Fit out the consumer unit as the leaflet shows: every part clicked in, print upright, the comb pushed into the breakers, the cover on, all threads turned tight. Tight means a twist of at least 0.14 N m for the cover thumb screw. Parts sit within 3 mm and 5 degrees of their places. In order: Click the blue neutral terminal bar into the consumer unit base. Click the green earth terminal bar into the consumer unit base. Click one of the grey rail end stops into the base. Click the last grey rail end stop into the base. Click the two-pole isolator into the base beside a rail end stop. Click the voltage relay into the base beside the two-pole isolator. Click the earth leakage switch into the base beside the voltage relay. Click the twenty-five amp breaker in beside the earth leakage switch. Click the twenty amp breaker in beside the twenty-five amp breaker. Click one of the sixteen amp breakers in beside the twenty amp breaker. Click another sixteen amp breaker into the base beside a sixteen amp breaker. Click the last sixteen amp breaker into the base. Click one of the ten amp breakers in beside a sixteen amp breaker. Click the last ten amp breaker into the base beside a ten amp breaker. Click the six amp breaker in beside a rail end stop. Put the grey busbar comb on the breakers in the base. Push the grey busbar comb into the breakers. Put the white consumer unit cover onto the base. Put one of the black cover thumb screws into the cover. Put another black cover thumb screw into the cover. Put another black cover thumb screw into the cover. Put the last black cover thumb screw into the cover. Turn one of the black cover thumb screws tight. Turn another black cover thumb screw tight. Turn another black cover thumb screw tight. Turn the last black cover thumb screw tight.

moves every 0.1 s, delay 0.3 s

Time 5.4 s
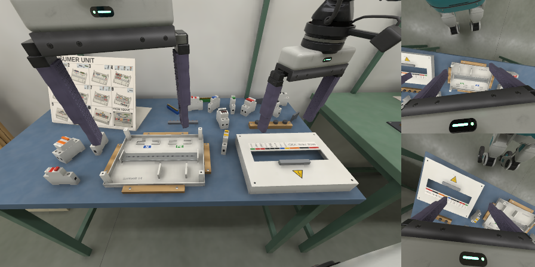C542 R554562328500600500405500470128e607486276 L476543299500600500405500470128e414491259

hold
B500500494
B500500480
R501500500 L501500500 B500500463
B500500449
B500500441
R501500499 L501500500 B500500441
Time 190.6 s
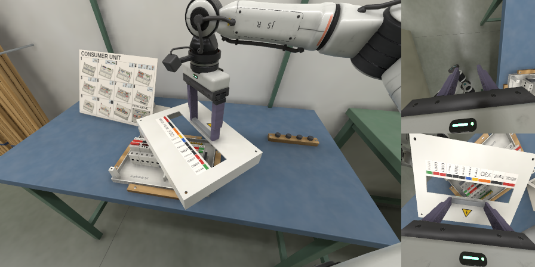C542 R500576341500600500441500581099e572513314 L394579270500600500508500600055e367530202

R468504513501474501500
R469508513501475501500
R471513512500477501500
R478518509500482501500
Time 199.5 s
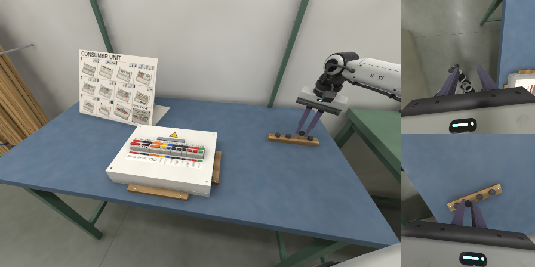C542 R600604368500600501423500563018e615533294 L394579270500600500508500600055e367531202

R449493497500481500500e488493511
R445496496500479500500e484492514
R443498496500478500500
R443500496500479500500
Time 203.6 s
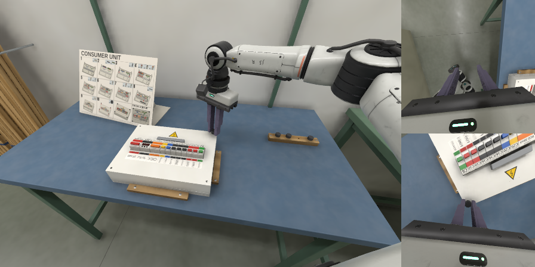C542 R512598362500600500434500575018e572526317 L394579270500600500508500600055e367530203

R500501500500554500500
R500501500500554500500
R500501500500555500500
R501501500500555500500e499494499
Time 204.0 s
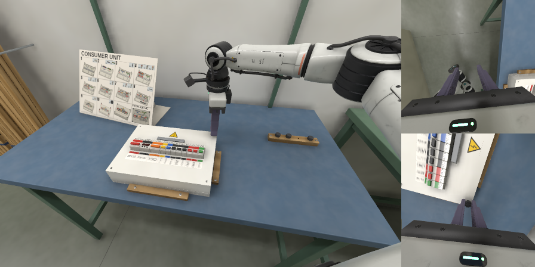C542 R512599362500600500512500599018e572524317 L394579270500600500508500600055e367530203

R501501500500554500500
R500501499500554500500
R500501499500555500500
R500501499500555500500
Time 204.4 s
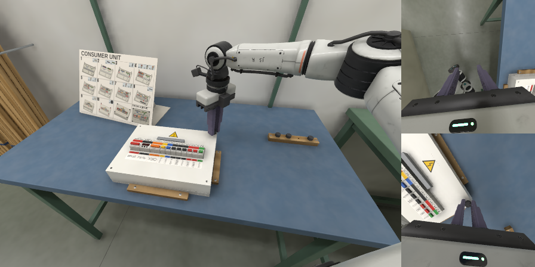C542 R512599362500600500576500565018e571522317 L394579270500600500508500600055e367530203

R500501499500555500500
R500501499500555500500e498493499
R500501499500554500500
R500501499500554500500
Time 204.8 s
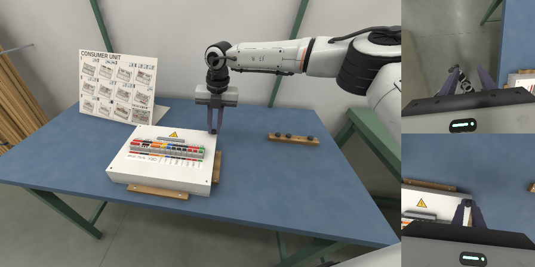C542 R513599362500600500597500476018e571521316 L394579270500600500508500600055e367530203

R500501499500555500500
R500501499500555500500
R500501499500552500514
R500501500500541500500e498493498
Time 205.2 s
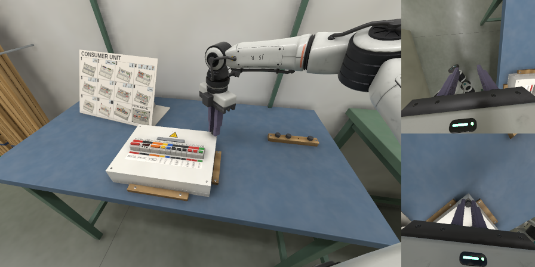C542 R513599362500600500555500417018e570518316 L394579270500600500508500600055e367531203

R500501500500528500500
R500500500500515500500
hold
hold
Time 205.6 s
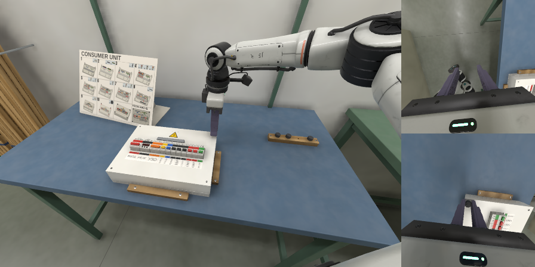C542 R513599362500600500483500401018e569516315 L394579270500600500508500600055e367531203

R500500500
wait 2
R503493500500498500500
R508487501500494500504
R519486501500484500500
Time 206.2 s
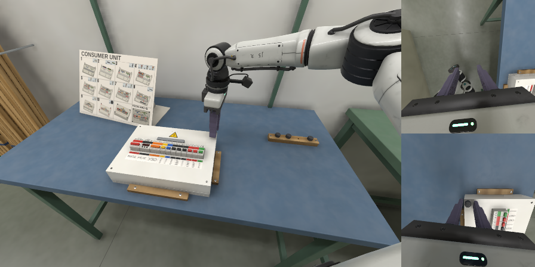C542 R513599362500600500470500405032e569516315 L394579270500600500508500600055e367531202

R532489501500474500500
R540493502500468500500
R543498502500466500500
R544500502500465500500
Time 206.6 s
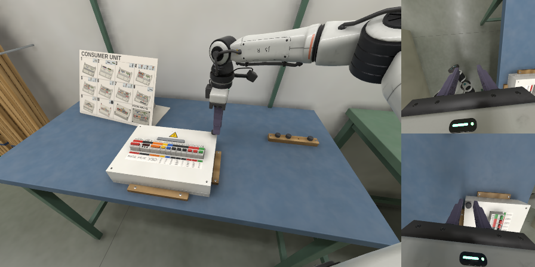C542 R516596362500600500478500403032e573514314 L394579270500600500508500600055e367531202

R545500502500464500500
R545500502500463499500
R544500502500463499500
R544500502500464500500
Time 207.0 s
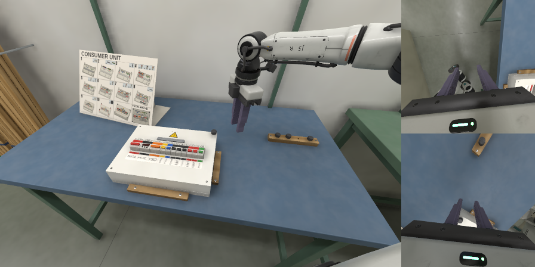C542 R533593363500600500526500404036e588516310 L394579270500600500508500600055e367531202

R545500502500464500500e523505486
R545501502500464499500e519503487
R544500502500464499500
R544500502500464499500
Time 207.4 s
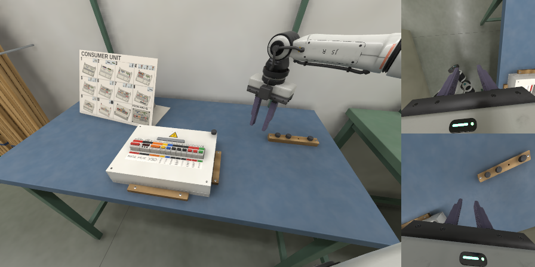C542 R553593364500600500574500433036e601519304 L394579270500600500508500600055e367531202

R545500502500464500500
R545500502500463500500
R544500502500463499500
R544501502500464499500
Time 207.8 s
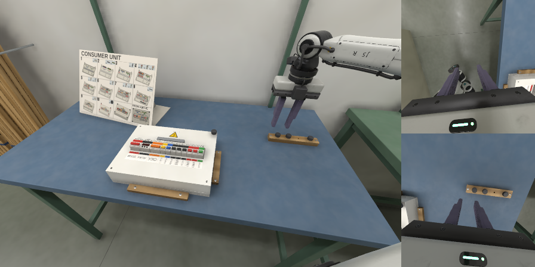C542 R574593365500600500598500482036e610522298 L394579270500600500508500600055e367530202

R543502502500465500500
R538508502500469499500
R531514502500474499500
R521520502500482499500
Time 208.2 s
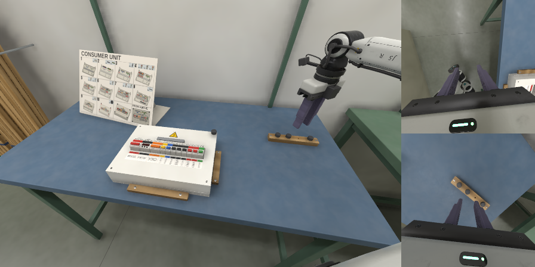C542 R593593366500600500593500538036e615525293 L394579270500600500508500600055e367530202

R512523501500490500500
R505518500
R501511500
R500505500
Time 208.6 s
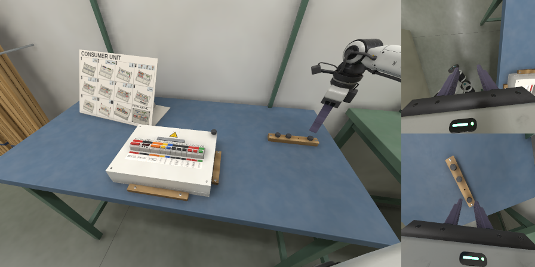C542 R609597367500600500568500573036e617528292 L394579270500600500508500600055e367530202

hold
hold
hold
R500508500500499499500e499498500
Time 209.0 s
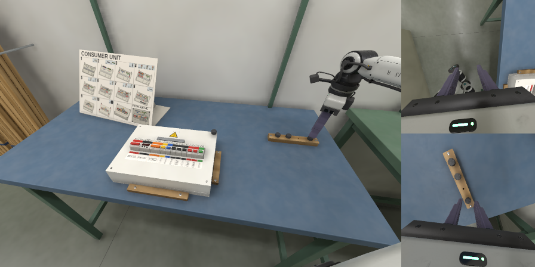C542 R611604367500600500564500577036e617530292 L394579270500600500508500600055e367530202

R499516500
R499515501501500500500
R500511500501500500464
R500506499
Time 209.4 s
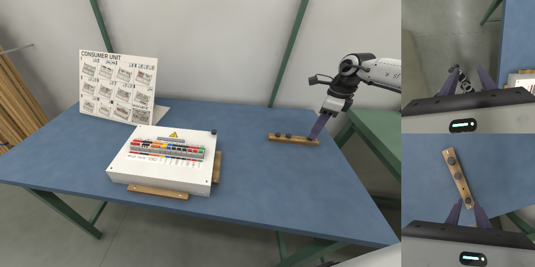C542 R611606367500600500563500577036e617529293 L394579270500600500508500600055e367530203

R500502500
hold
hold
hold
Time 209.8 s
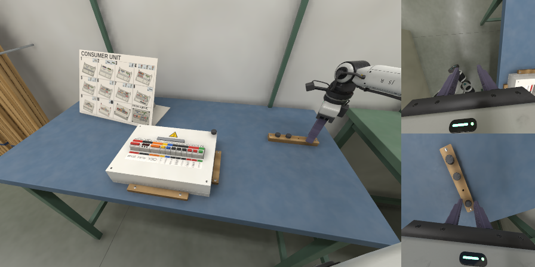C542 R611611367501600500563499578024e617531293 L394579270500600500508500600055e367530203

R500499500
R500494500
R500487500
R500477500
R498469499499498500500
R490469495499491500500
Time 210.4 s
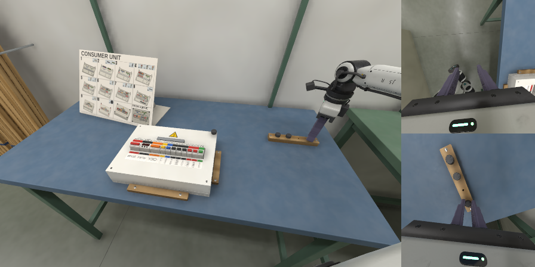C542 R611610367501600500563499578018e617530292 L394579270500600500508500600055e367530202

R481475490500483500500
R471484485500474500500
R464490481499467500500
R461496480499464500500
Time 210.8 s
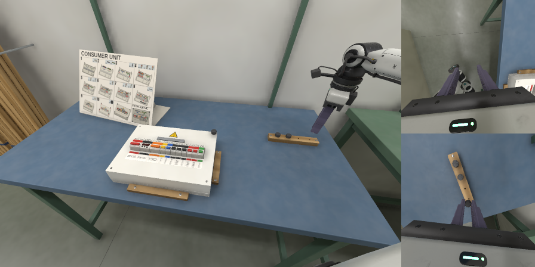C542 R610599366500600500560499580018e618528291 L394579270500600500508500600055e367530203

R460498480499463501500e502498497
R459500479499463501500e500496499
R459501479499463500500
R460501479499463500500
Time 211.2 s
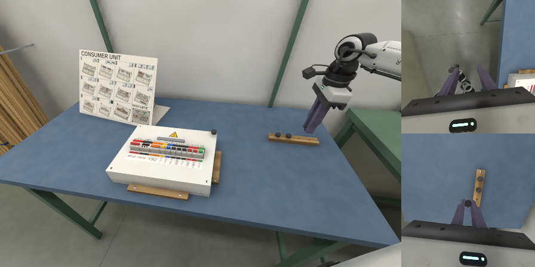C542 R594593358501600501514499599018e621527287 L394579270500600500508500600055e367530203

R460500479499463501500
R460500478499464501500
R460500479499464500500
R460500480499463500500e490493511
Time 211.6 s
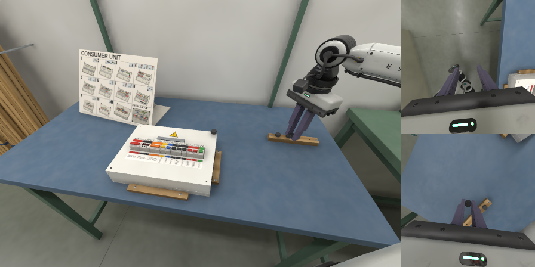C542 R576593349501600501457500590018e620526288 L394579270500600500508500600055e367530203

R459500480499463501500e488491512
R459500479500463501500e484491514
R460500479500463500500e483492515
R460500479499464500500e481492516
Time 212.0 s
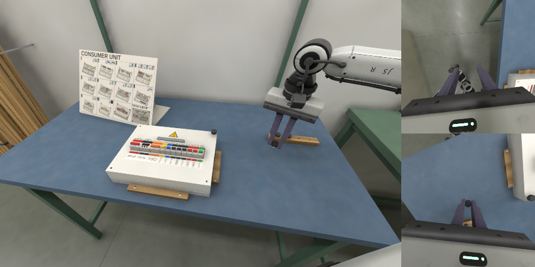C542 R558593339501600500415501553018e616524292 L394579270500600500508500600055e367530203

R460501479499464500500
R460500480500463501500
R460499480500463501500
R461500479499464500500
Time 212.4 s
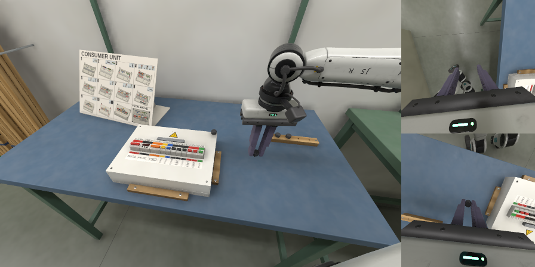C542 R540593330501600500400501498018e608520299 L394579270500600500508500600055e367531203

R461501480499465500500e467493516
R464502482500467501500e469494513
R469502484500471501500
R475503486500477501500
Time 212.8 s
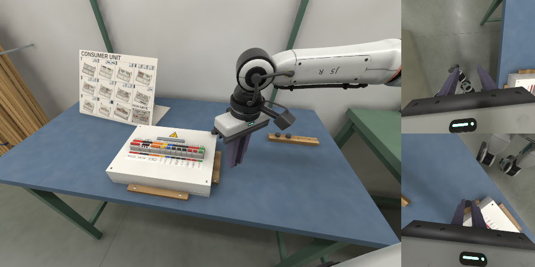C542 R522593321501600500417501444018e595518307 L394579270500600500508500600055e367530203

R481505490500483501500
R488505494500489500500
R493505497500494500500
hold
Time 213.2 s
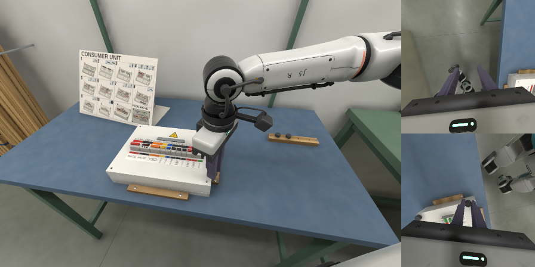C542 R508594313500600500450500413018e582517313 L394579270500600500508500600055e367531203

R499501500500499500500
hold
hold
hold
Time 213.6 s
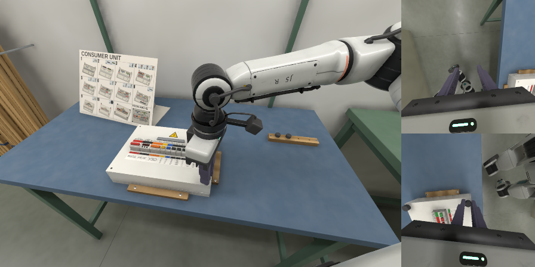C542 R504596311500600500461500408018e579518314 L394579270500600500508500600055e367531202

hold
hold
R501500501
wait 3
R500502500
